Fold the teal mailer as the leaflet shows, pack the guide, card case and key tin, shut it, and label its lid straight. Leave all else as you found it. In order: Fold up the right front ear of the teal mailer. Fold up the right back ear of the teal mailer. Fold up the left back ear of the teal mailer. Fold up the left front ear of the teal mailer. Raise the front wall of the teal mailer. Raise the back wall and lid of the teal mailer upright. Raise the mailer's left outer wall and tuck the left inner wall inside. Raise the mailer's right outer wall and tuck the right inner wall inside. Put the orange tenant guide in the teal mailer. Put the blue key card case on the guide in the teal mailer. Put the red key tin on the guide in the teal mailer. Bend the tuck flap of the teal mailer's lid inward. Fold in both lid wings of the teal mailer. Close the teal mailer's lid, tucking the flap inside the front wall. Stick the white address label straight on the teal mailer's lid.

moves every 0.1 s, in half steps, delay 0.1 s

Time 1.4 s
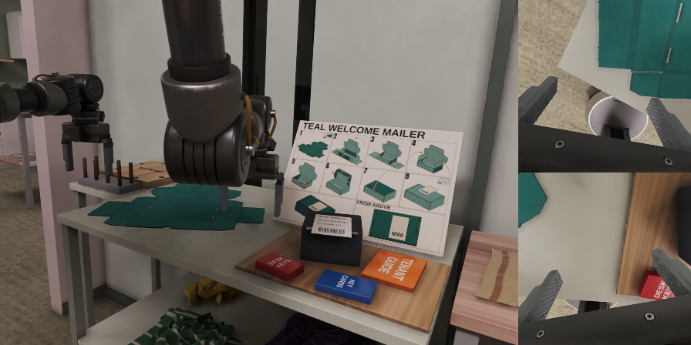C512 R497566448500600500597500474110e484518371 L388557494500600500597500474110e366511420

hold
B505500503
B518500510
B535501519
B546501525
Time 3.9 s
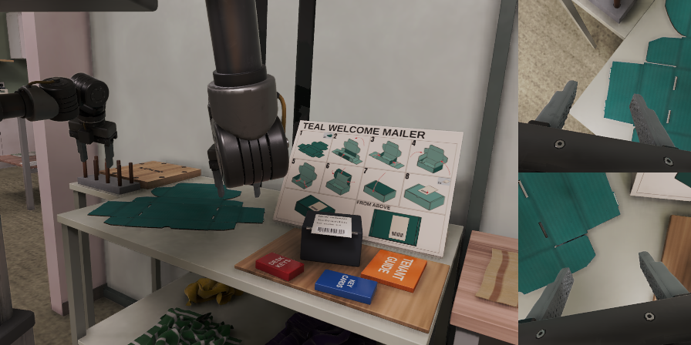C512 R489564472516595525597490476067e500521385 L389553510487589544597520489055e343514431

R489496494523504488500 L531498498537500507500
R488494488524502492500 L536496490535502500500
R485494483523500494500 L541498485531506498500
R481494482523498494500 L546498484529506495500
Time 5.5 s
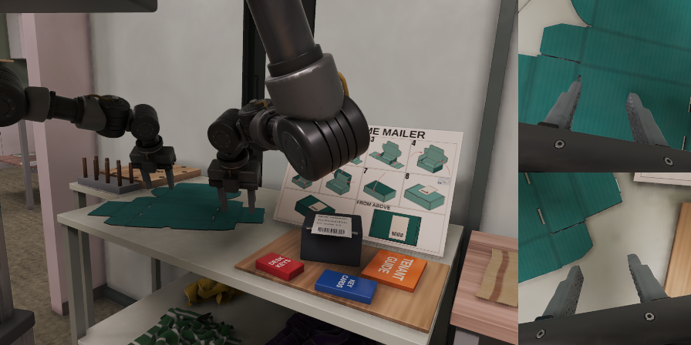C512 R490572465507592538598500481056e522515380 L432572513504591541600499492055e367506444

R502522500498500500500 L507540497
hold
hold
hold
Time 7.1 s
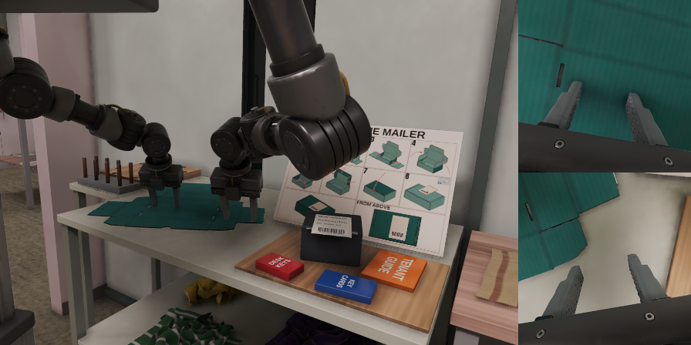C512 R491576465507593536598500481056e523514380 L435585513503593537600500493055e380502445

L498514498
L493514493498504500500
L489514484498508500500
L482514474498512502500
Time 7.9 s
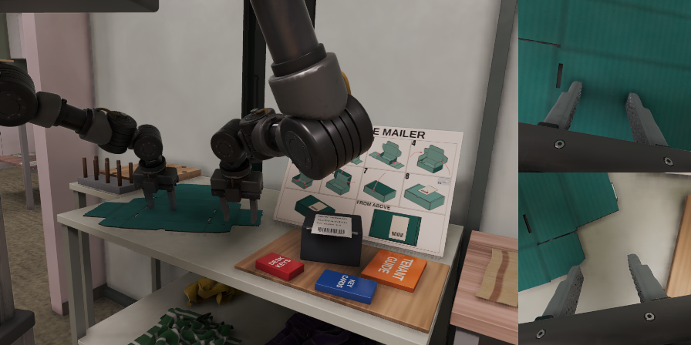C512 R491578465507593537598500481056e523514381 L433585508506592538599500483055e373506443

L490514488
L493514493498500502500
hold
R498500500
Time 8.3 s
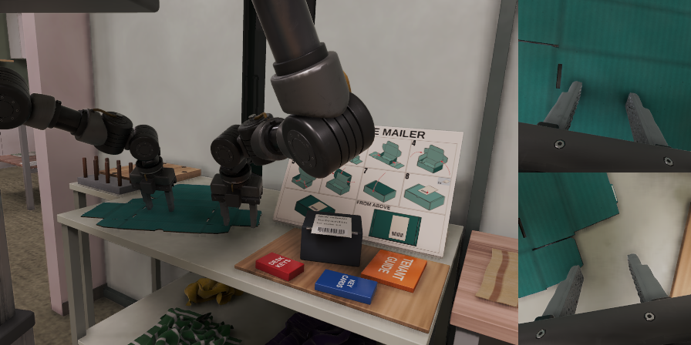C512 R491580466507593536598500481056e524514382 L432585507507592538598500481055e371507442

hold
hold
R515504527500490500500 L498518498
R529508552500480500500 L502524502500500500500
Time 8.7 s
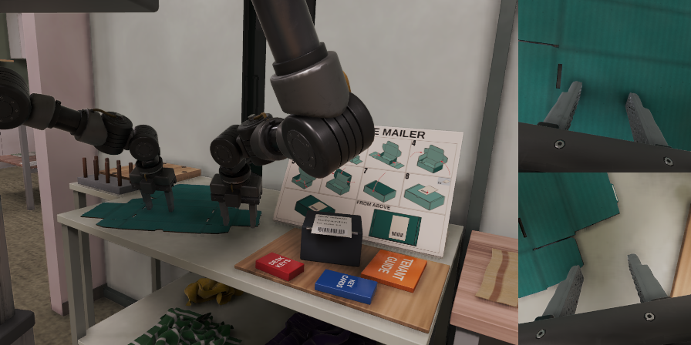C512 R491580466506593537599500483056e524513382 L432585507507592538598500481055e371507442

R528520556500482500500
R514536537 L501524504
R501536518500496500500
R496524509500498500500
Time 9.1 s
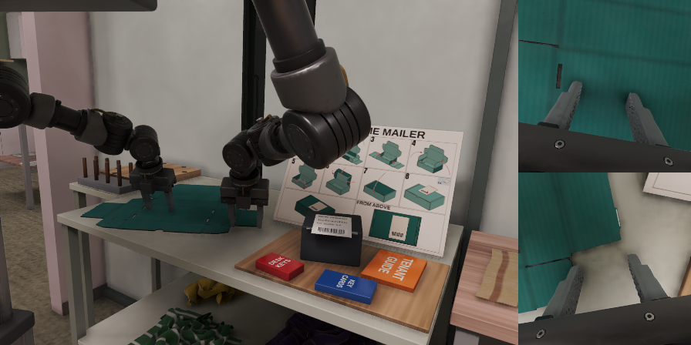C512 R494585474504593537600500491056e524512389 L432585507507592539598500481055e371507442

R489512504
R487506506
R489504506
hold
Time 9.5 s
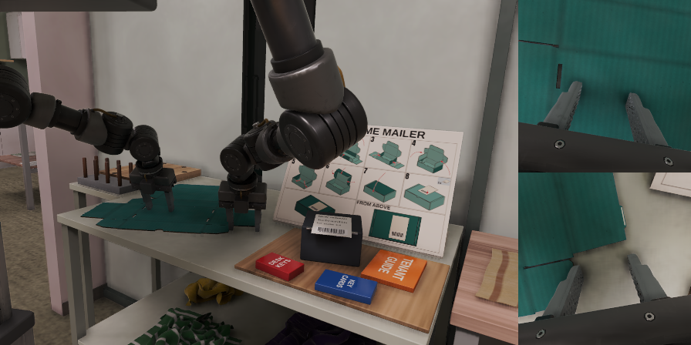C512 R493586474504593537600499492055e523512389 L432585507507592539598500481055e372507442

R493504507
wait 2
R493500507
R491496506
R489486506
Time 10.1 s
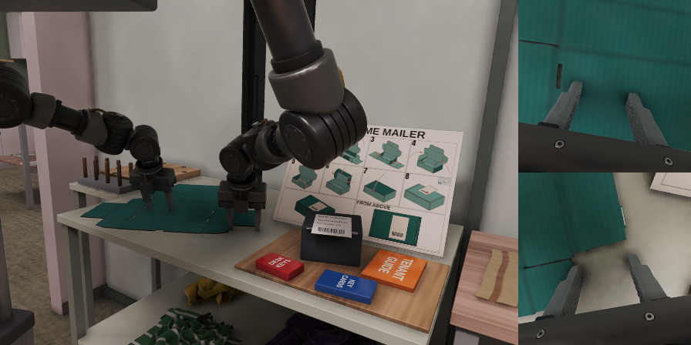C512 R493585474504593537600499492055e523512389 L432585507507592538598500481055e372507442

R486478508
R482470507e498500502
R478466508
R470462509
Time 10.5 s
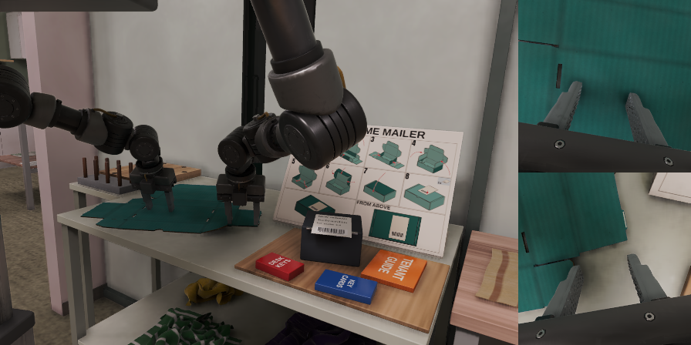C512 R492580474504593537600499492055e523512389 L432585507507592538598500481055e372507442

R464462510
R453468510
R445480510
R439502511
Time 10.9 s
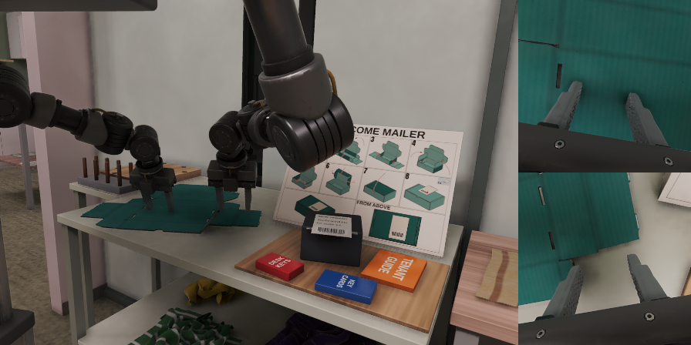C512 R485572474504593537600499492055e519514390 L432585507507592539598500481055e372507442

R439522511
R443530510
R448534509
R456540508
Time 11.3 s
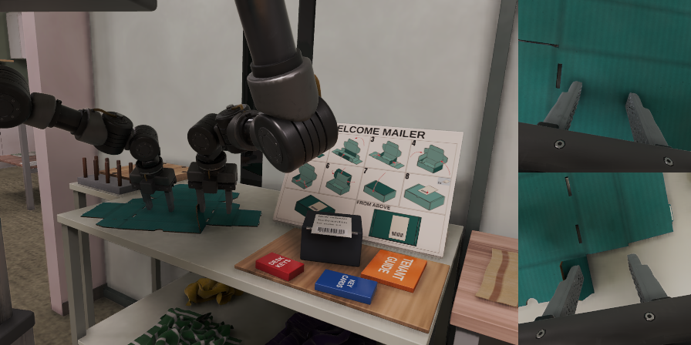C512 R474576476503593537600500492056e514515394 L432585507507592538598500481055e372507442

R468546506
R480544507
R493538505
R499522506
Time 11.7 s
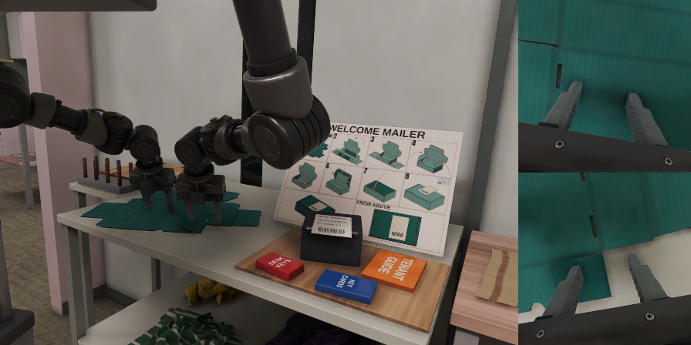C512 R468583476503593538600500492056e512514397 L432585507507592538598500481055e372507442

R501502504
R501474504e500502498
R501440504e494506491
R501420506e479512484
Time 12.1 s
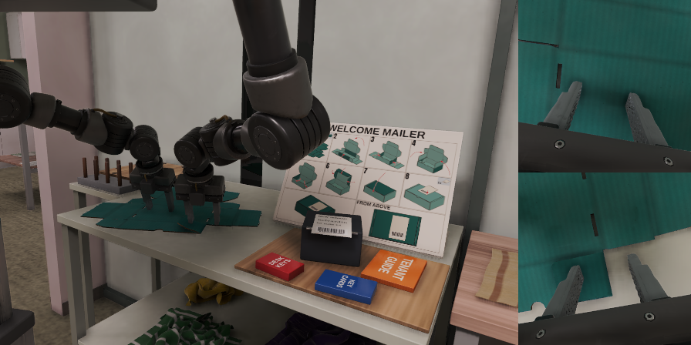C512 R467581476503593538600500492056e512514397 L432585507507592538598500481055e372507442

R504422513e460518485
R516446546e460506517
R529476583
R546502602500500500500
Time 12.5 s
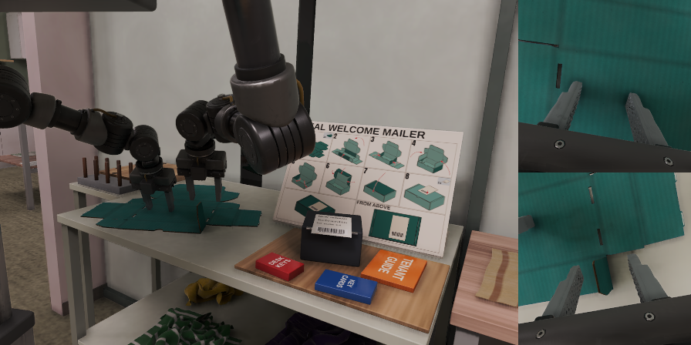C512 R469567480503593538600500492056e506517396 L432585507507592539598500481055e372507442

R559518600504500501500
R568528592506500499500
R573534589508500499500
R575538587508500499500
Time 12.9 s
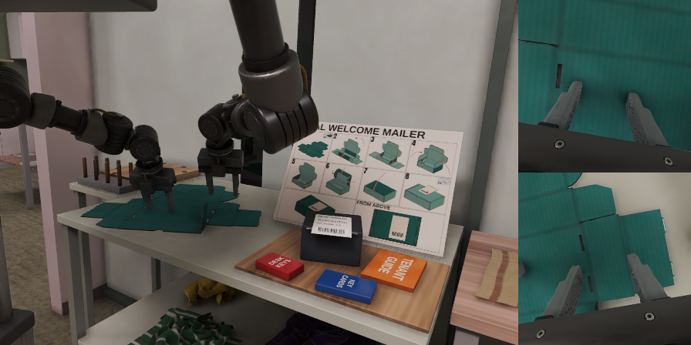C512 R480570498503592540600500492056e509511409 L432585507507592538598500481055e372507442

R575538587508500499500
R573538587508500499500
R568540582508500499500
R549548564
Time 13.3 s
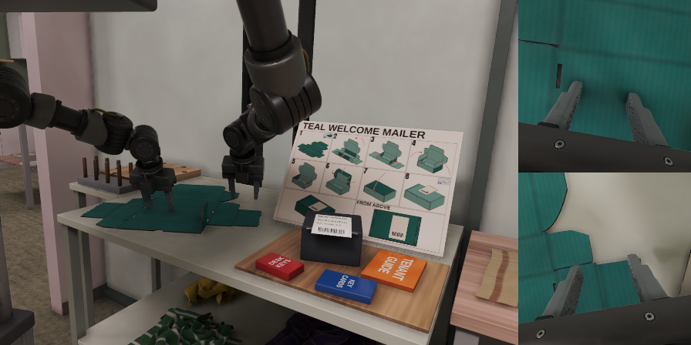C512 R493577514504589545600500492056e512503420 L432585507507592538598500481055e372507442

R529552542
R508544522
R498530510
R491516504
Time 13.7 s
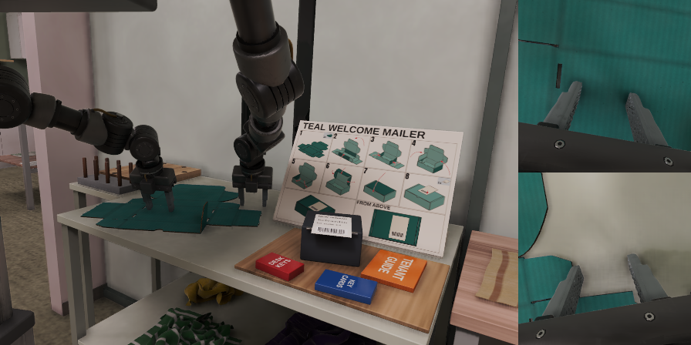C512 R498585521504589546600500492056e505497430 L432585507507592538598500481055e372507442

R487508506
hold
hold
hold
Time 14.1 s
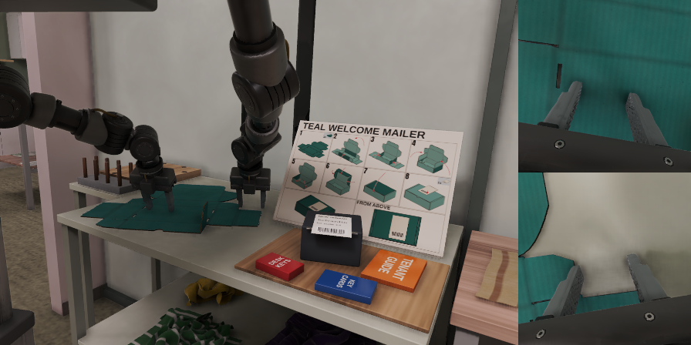C512 R497585521505588546600499492055e503497431 L432585507507592538598500481055e372507442

R491502504
R489498506
R487490506
R485480505
R481472505
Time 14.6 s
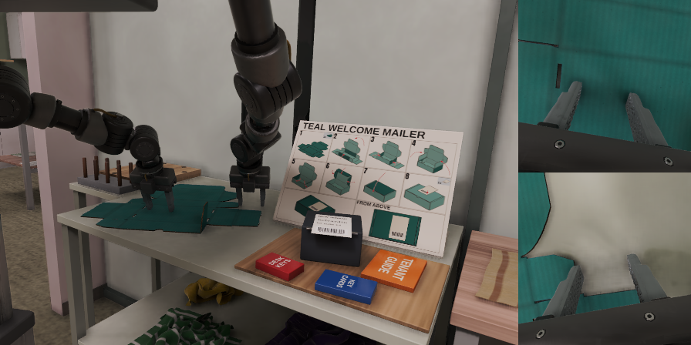C512 R497582521505588546600499491055e505498429 L432585507507592538598500481055e372507442

R477468506
R470468507e514502490
R462466507e507502495
R452472507e496502497
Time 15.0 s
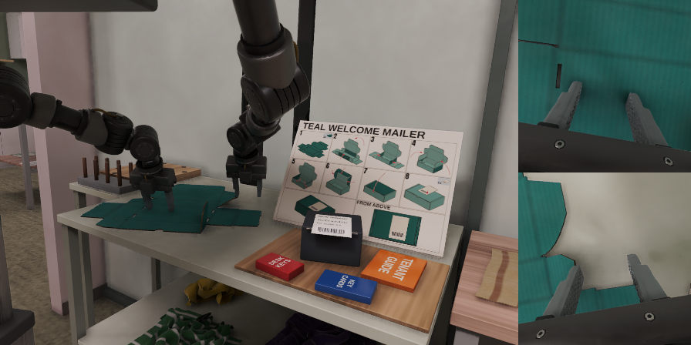C512 R493576521505588546600499491055e507499428 L432585507507592539598500481055e372507442

R446484508500500502500
R439506509
R437526509
R439542509
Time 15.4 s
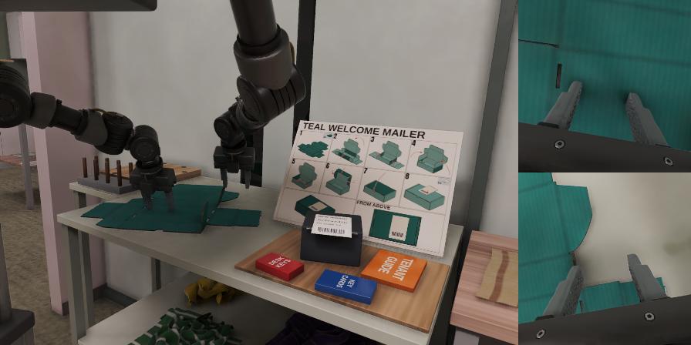C512 R483572521504588547600500492056e505499428 L432585507507592539598500481055e372507442

R445536512
R456542508
R466548506
R483548505
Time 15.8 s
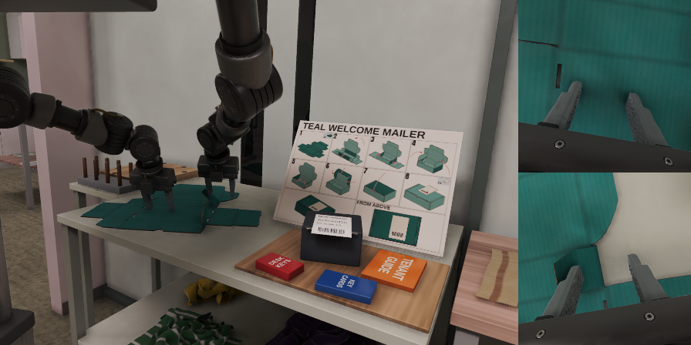C512 R473580523504588547600500491056e492498432 L432585507507592539598500481055e372507442

R493538505
hold
R503502505
R503474505
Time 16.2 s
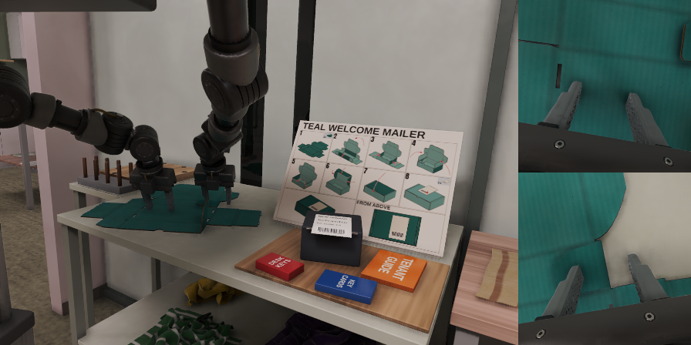C512 R471584523504588547600500492056e489497434 L432585507507592539598500481055e372507442

R501442504 L502520502
R503420505 L502500502
R504424503 L502478502
R503450505e525498496 L501474504e487498506
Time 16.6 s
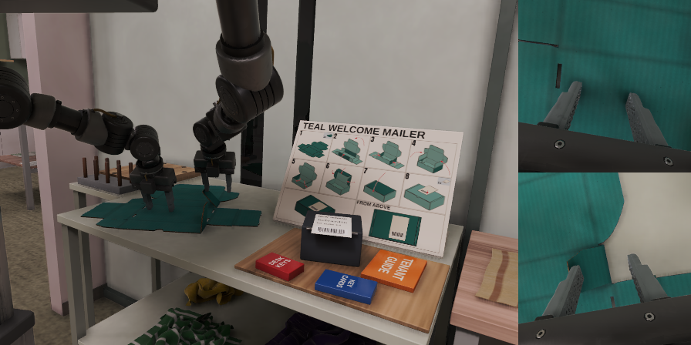C512 R472573523504588546600500491056e495500430 L432585507507592538598500481055e371507442

R500476500
L498494498
hold
hold
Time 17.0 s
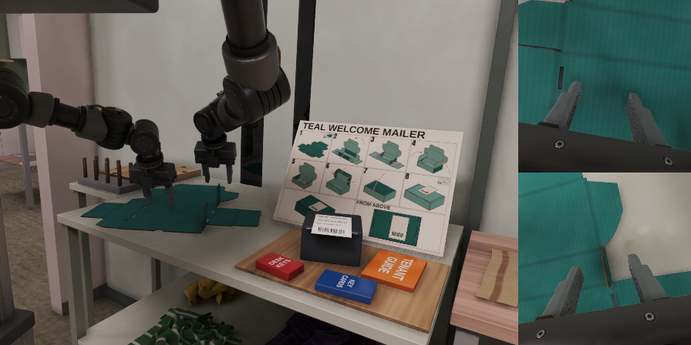C512 R472568523504588546600500492056e499499430 L432581507507592538598500481055e369507443

hold
R500502502
R498502502
R498502500
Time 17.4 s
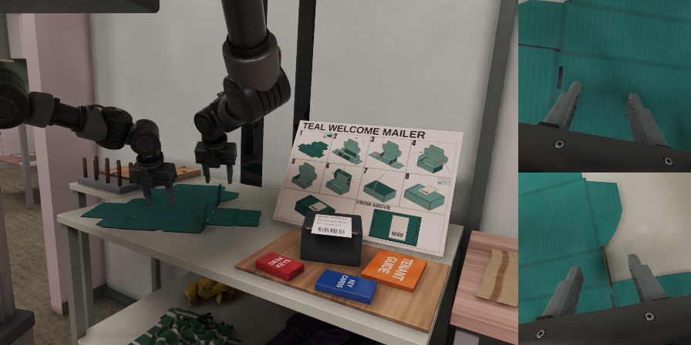C512 R472568524504589546600500491056e498499430 L433582507507592538598500481055e369507442

hold
hold
hold
R488498475498500500526 L470486517502498500500
R473496448496500501500 L439472533504496501500
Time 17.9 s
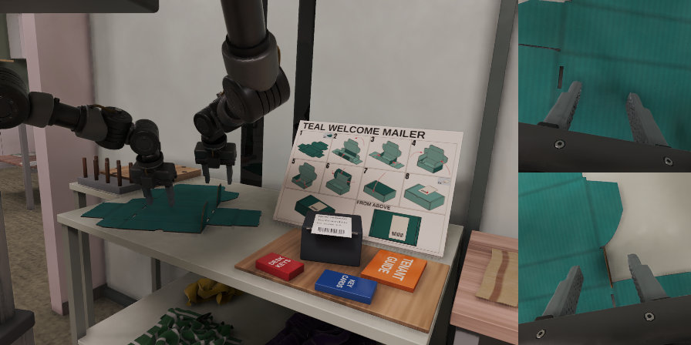C512 R472568523504589546600500492056e498499430 L433582507507592538598500481055e369507442

R456506431492500501500 L409472550506494499500
R445520435490500500500 L401486553506494499500
R437542446490500500500 L396496556506492499500
R441558459490500500500 L396498558506492499500
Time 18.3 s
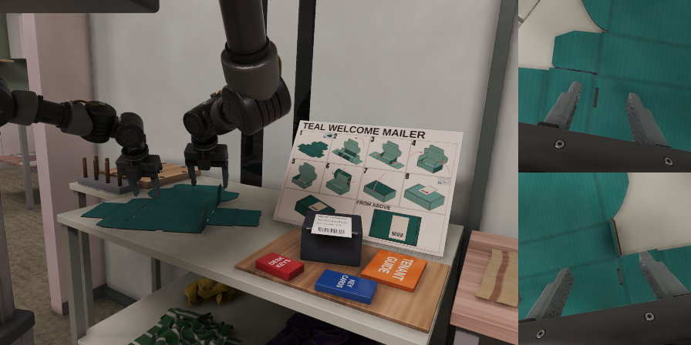C512 R465569513504590542600500492082e498505423 L418577515506591541599500485055e359508444

R454570473492500501500 L398496558506492499500
R472572485494500501500 L402498555506492499500e446484515
R489564492 L421510542504494499500
R496548497 L444524530
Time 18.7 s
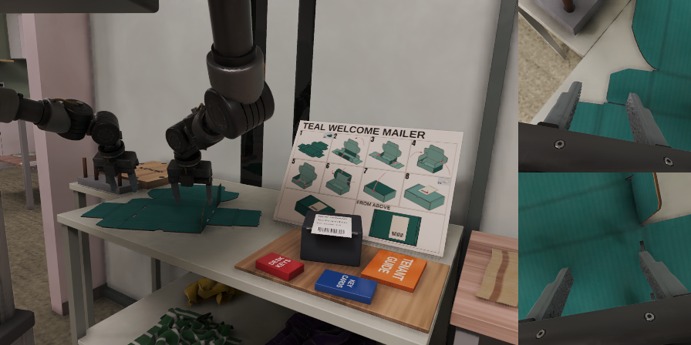C512 R455582507503593537600500491082e490506423 L398577526504589545599500490055e348506446

R500528498 L471522515502498500500
R502524498 L490512508
hold
hold
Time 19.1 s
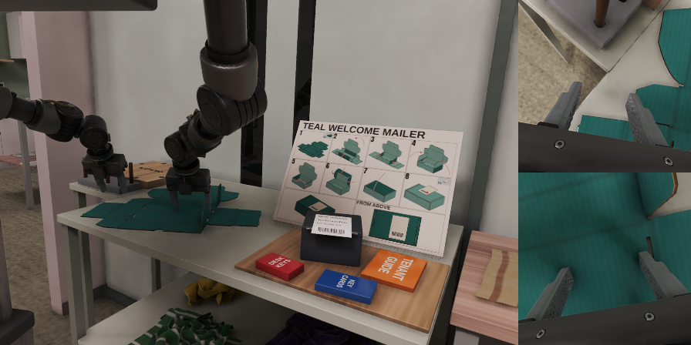C512 R455585506503592538600500491082e488505424 L391579530504588547600500492055e346504447

hold
hold
hold
L501506506
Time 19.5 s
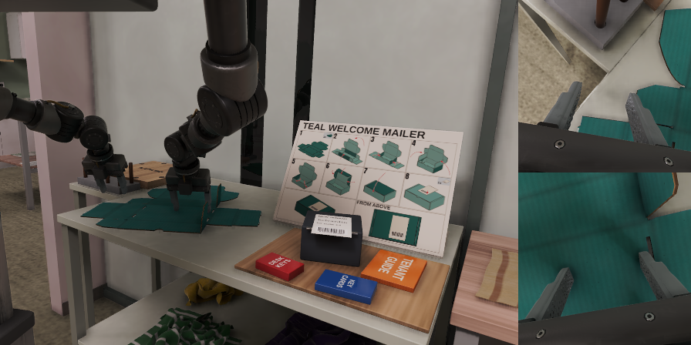C512 R455585506503592538600500491082e488505424 L391580530504588547600500492055e346504447

L501506508
hold
hold
hold
L503522505
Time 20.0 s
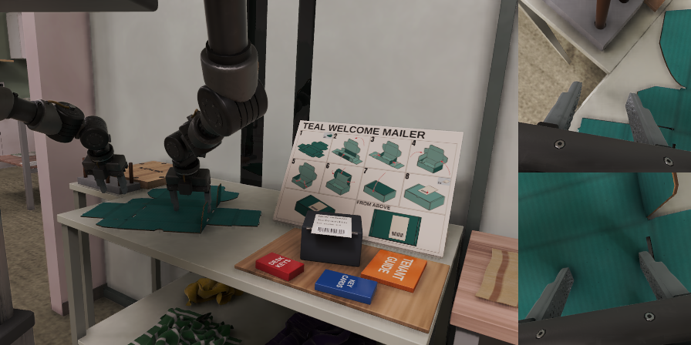C512 R455585506503592538600500491082e488505424 L391580530504588547600500492055e346504447

L507538505
L509538506
L509524506
L514512503500502500500
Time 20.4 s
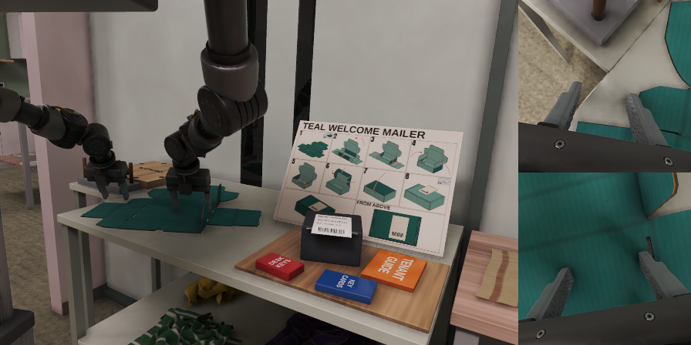C512 R455585506503592538600500491082e488505424 L392585531504588547600500492055e350504448

L514506503
L514506503
hold
hold
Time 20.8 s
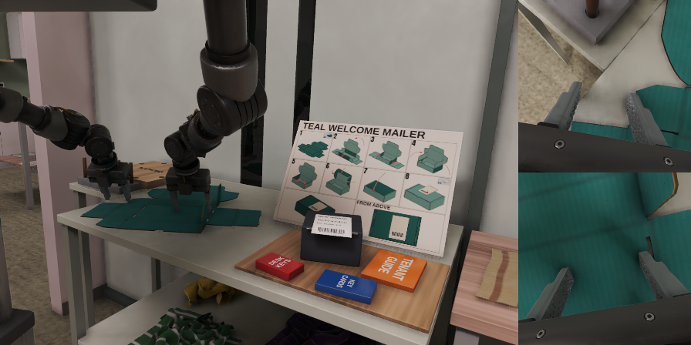C512 R455585506503592538600500491082e488505424 L394586530504588547600500491055e351504448

hold
L508504503
L509498504
L511488504
L512478502
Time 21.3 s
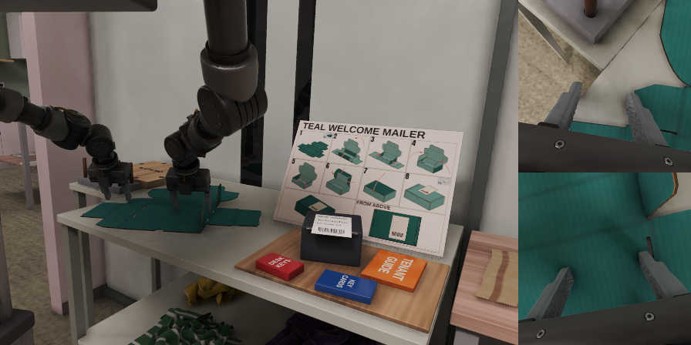C512 R455585506503592538600500491082e488505424 L394585530503588547600501491055e352504448

L518470503
L522466502
L530462502
L538462501
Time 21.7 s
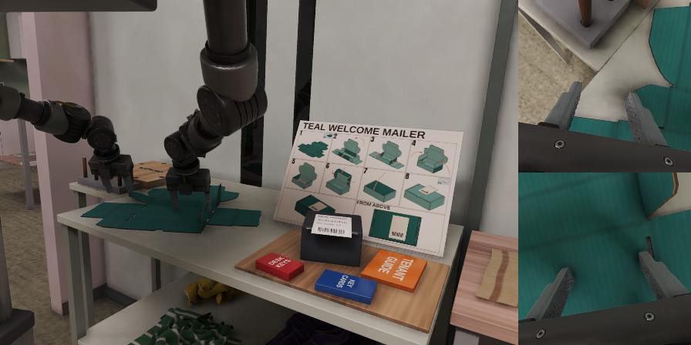C512 R455585506503592538600500491082e488505424 L395579530503588547600501491055e350504448

L549468501
L557480498
L563502499
L563520501
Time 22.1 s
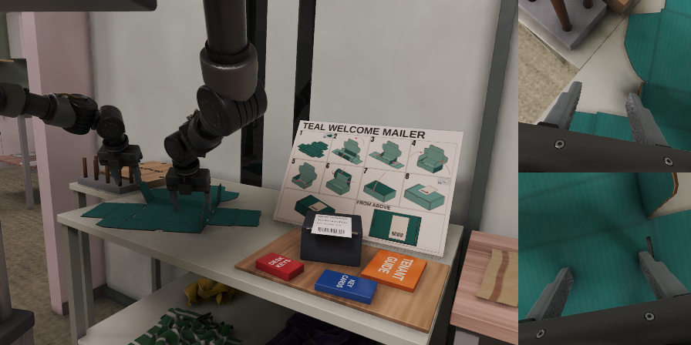C512 R455585506503592538600500491082e488505424 L404573529504588547600500491055e352504448

L559528501
L553534498
L545540498
L535546500
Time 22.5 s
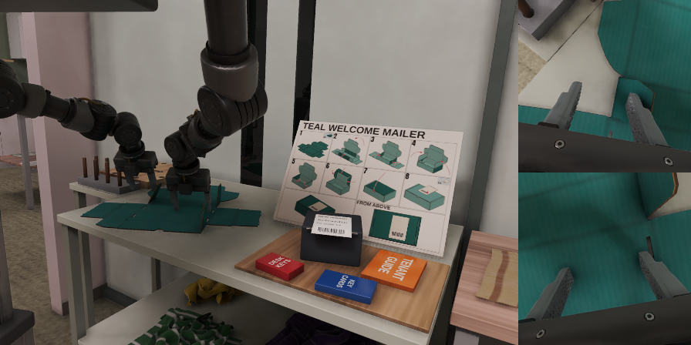C512 R455585506503592538600500491082e488505424 L415577529504588547600500491055e362503450

L520546502
L509538504
hold
L499504504
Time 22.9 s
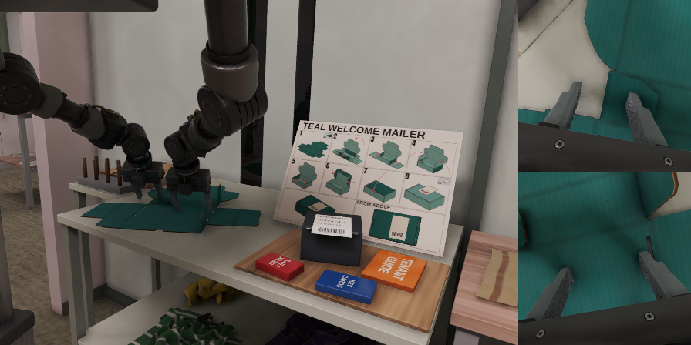C512 R455585506503592538600500491082e488505424 L419584528504588547600500491055e372500450

L499476504e473504503
L499442504
L499420504
L497422495
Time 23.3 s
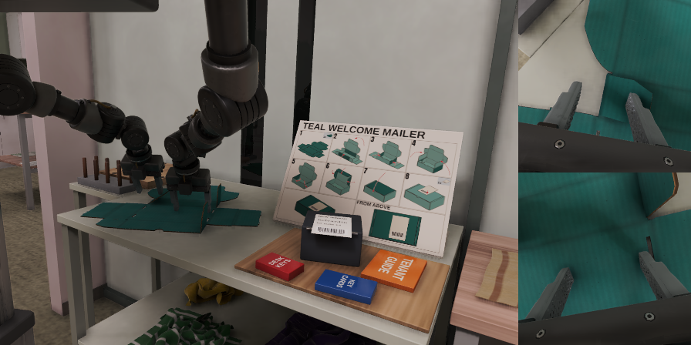C512 R455585506503593538600500491082e488505424 L419577528504588547600500491055e368501451

L488446465
L476474431
L456504408496500501500
L441520410494500501500
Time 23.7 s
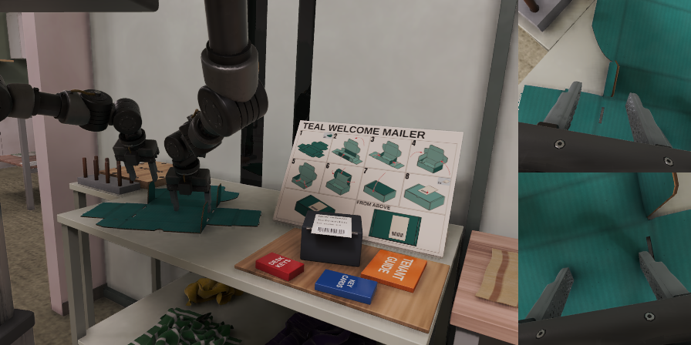C512 R455585506503593538600500491082e488505424 L416567519504588547600500491055e358506446

L432534416492500501500e426534436
L429538422492500501500
L429540424492500501500
L429540422492498501500
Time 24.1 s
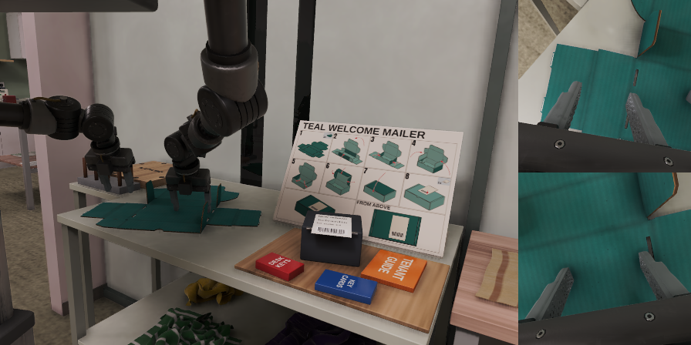C512 R455585506503593538600500491082e488506424 L401573500504590542600500491055e340514430

L429540424492498501500
L434540429492500501500
L453548447494500501500
L476552467496500501500
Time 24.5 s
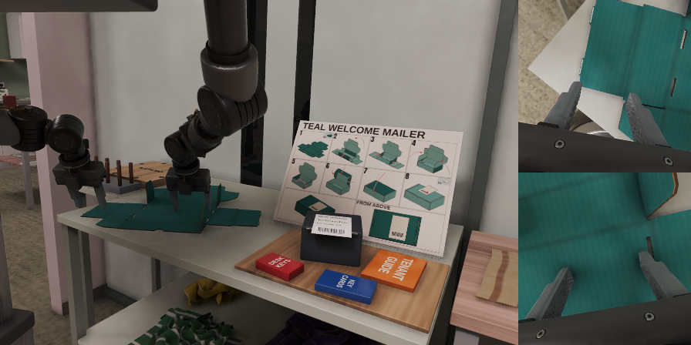C512 R455585506503592538600500491082e488505424 L390579487504592539600500491055e331516420

L494542487
L505528497
L514512503
L518506503
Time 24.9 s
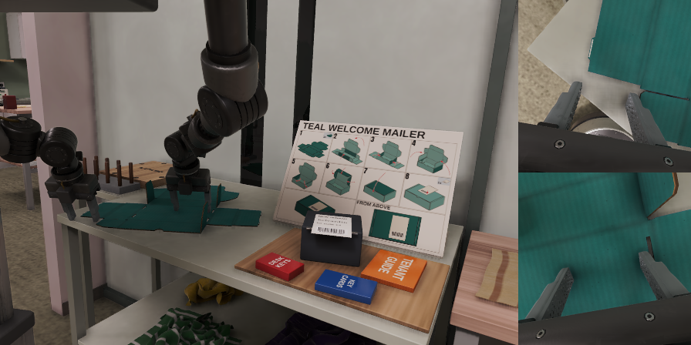C512 R455585506503592538600500491082e488506424 L388586484503593538600500491055e327516418

hold
hold
hold
L505506505
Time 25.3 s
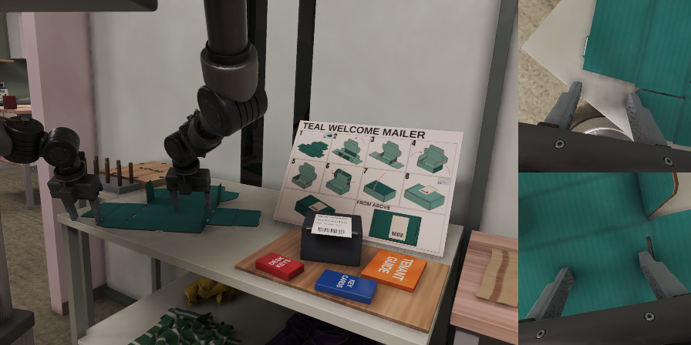C512 R455585506503592538600500491082e488505424 L390586484503593538600500491055e329516418

hold
L507506505
L509506504
L511506504
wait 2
L511504504
L511498504
L511490504
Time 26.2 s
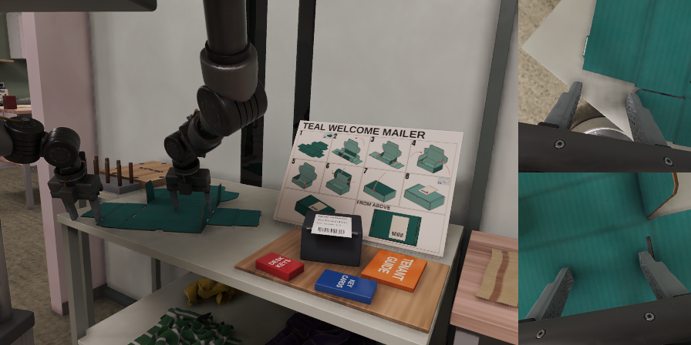C512 R455585506503592538600500491082e488505424 L390586483503593538600501492055e329516418

L513478505
L518468503e507502497
L524464504e513504498
L532462504e519506495
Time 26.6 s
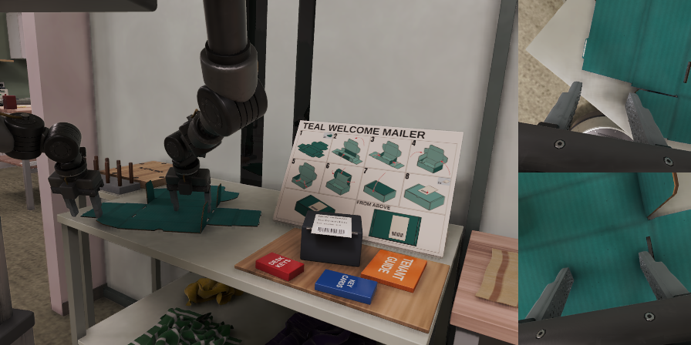C512 R455585506503592538600500491082e488505424 L390582483502593537600501492055e329516418

L538462503e527510495
L551466501e534508502
L559478501e536506513
L565500500e534500525
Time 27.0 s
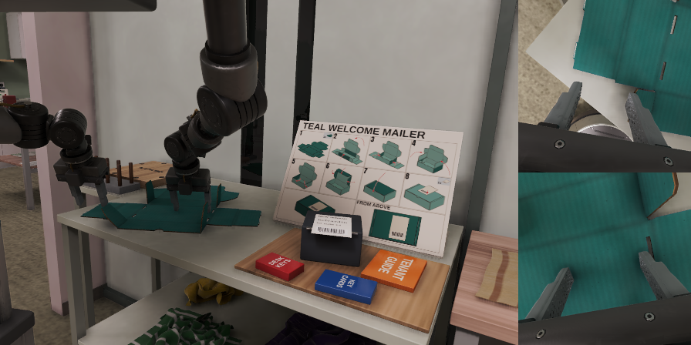C512 R455585506503592538600500491082e488505424 L395574483503593537600501491054e334518417

L560516503e530494534
L557526500e530492534
L553532500e533492532
L547542499e531494528
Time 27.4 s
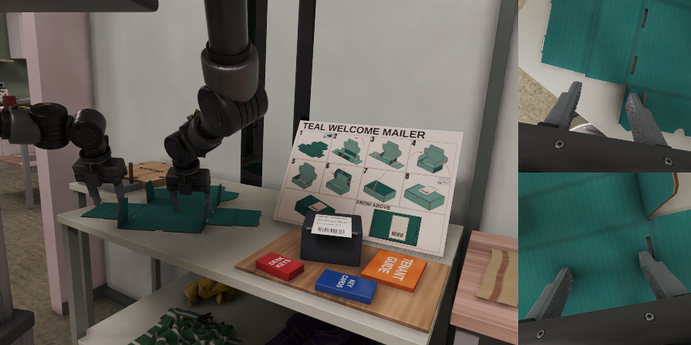C512 R455585506503592538600500491082e488505424 L407575482503593538600500491055e340517422

L535546500e526496523
L520544502e517496515
L508536503
hold
